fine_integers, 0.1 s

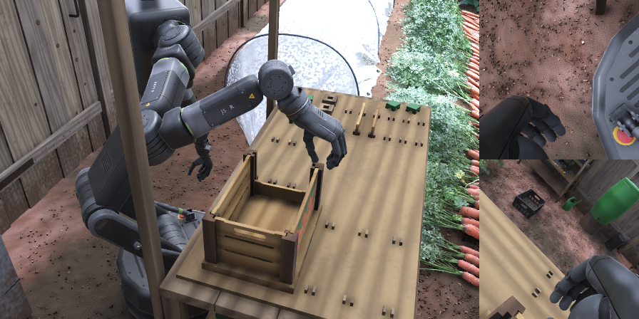R 193 -653 1069, 3 -4 -100, 84 -55 4, 17, tips 15 31 124, 21 63 126, 4 62 125, -13 63 122, -28 65 109. L 170 250 411, -65 5 -76, -76 8 65, 42, tips 15 -18 125, 21 -75 125, 4 -75 125, -12 -76 122, -27 -78 109. Base. Camera -329 -1367 1672, 33 75 -57, 91 -41 -1
19252,-65328,106940,27258,14726,87,1669,1530,3092,12448,2075,6298,12556,395,6224,12509,-1270,6274,12200,-2783,6542,10884,17009,25011,41146,17306,-19054,-6925,4169,1507,-1829,12453,2096,-7471,12518,413,-7525,12535,-1239,-7586,12168,-2732,-7769,10901,0,0,0

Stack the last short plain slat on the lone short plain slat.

24337,-61514,105436,27327,14609,104,1640,1547,3105,12474,2073,6290,12572,397,6231,12507,-1268,6281,12198,-2782,6550,10882,16998,25005,41148,17287,-19042,-6946,4153,1465,-1831,12396,2093,-7487,12521,410,-7520,12538,-1242,-7569,12165,-2702,-7727,10887,-18,1,-1
